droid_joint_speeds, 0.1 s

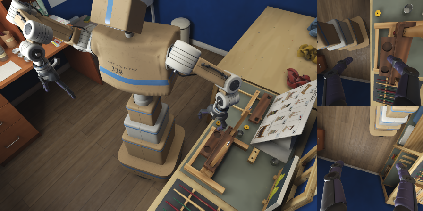R joints 147 27 -113 105 -84 48 71, 338 -233 402, 0 0 -100, 0 100 0, 126, tips 0 -74 146, 0 74 147. L joints 135 2 107 132 50 33 30, 185 444 239, -12 -18 -98, 26 94 -21, 86, tips 0 50 146, 0 -52 147. Torso joints 506. Base. Camera 773 456 1100, -56 -26 -79, -34 94 -6

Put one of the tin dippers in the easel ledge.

[0.04, -0.02, -0.02, -0.06, -0.03, 0.04, -0.06, 0.00, 0.000, 0.000, 0.000, 0.000, 0.000, 0.000, 0.39, 0.70, -0.77, 0.07, -0.22, 0.01, -0.97, 0.42, 0.000, -0.013, 0.000, 0.000, 0.025, 0.000, -0.016, 0.000, 0.000, 0.00]
